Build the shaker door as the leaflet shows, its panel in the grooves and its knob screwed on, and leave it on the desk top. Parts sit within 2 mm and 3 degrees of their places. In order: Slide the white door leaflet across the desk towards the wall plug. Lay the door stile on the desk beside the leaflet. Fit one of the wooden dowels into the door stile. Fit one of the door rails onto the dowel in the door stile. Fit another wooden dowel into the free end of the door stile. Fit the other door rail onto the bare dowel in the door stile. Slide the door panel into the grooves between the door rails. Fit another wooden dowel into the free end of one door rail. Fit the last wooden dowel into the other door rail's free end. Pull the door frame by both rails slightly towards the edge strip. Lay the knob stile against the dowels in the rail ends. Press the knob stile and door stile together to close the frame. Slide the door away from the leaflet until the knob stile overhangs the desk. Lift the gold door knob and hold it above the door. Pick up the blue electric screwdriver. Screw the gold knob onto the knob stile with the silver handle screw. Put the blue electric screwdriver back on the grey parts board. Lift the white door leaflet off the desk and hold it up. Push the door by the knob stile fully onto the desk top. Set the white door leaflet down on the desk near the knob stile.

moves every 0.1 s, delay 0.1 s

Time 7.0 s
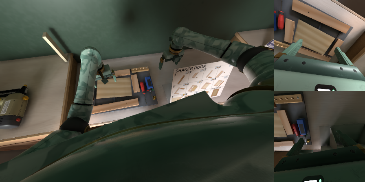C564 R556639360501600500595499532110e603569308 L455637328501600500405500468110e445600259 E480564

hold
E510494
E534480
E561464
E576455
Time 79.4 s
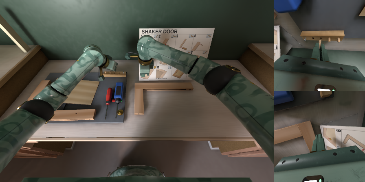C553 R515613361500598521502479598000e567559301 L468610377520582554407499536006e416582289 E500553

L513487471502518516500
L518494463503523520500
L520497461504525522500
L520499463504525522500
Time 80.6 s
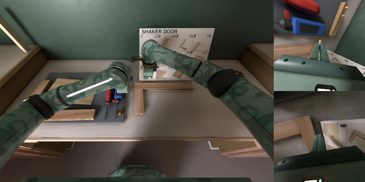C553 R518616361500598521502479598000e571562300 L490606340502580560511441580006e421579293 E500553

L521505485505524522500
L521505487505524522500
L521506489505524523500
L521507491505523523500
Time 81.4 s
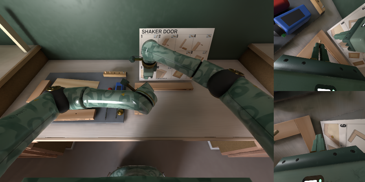C553 R518616361501598521502479598000e571562300 L506612333497569573584462539006e435576298 E500553

L522511505507522524500
L522511507507522524500
L521511507507521522500
L513507504504514514500
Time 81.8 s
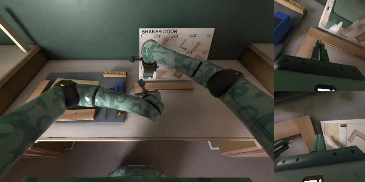C553 R518616361500598521502479598000e571562300 L516617335500559580599492507006e444571300 E500553

L505502501
hold
hold
hold
B500494500
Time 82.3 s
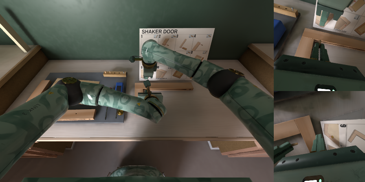C553 R518616361500598521502479598000e571562300 L518618336502558582600500498006e447569301 E500553

B500484500
B500472500
B500461500
B500452500
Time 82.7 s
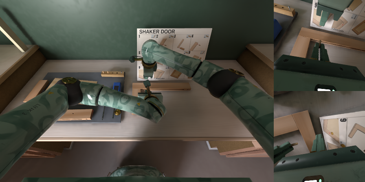C553 R519616361501598521502479598000e572562300 L518618336502558582600500498006e448569301 E500553

B500445500
B500440500
B500438500
B500438500
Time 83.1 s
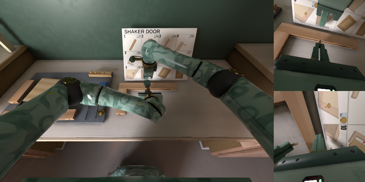C553 R518616361501598521502479598000e574562300 L518618336502558582600500498006e451569301 E500553

B500441500
B500445500
B500453500
B500462500
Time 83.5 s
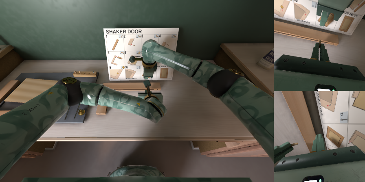C553 R518616361500598521502479598000e571562300 L518618336502558582600500498006e447569301 E500553

B500473500
B500484500
hold
hold
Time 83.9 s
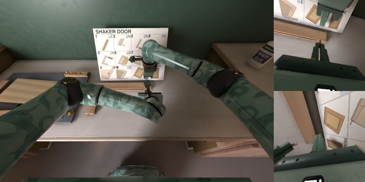C553 R518616361500598521502479598000e570562300 L518618336501558582600500498006e447569301 E500553

hold
hold
hold
R502510501 L502511501
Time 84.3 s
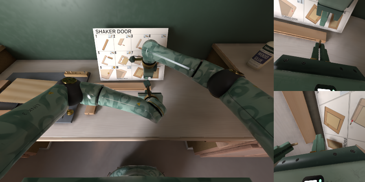C553 R518616361500598521502479598000e571562300 L518618336502558582600500498006e447569301 E500553

R503520502 L504522503
R504524502 L505525504
R503520501 L504518503
R501518500 L501509501
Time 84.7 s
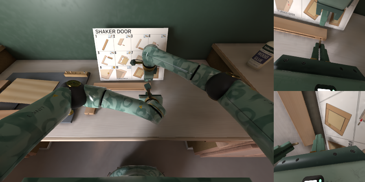C553 R520623361501598520502480598000e570565299 L519625337501557582600500498006e450571299 E500553

R499516500 L500503500500500500500
R500511500
hold
hold
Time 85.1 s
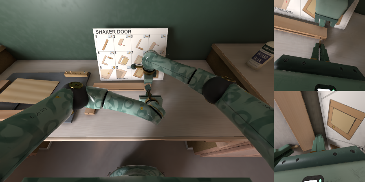C553 R520629362501598521502479598000e569568299 L520627338501556583600500498006e451572299 E500553

L500501501
L500499503
L500498506
L500498508
L500499508
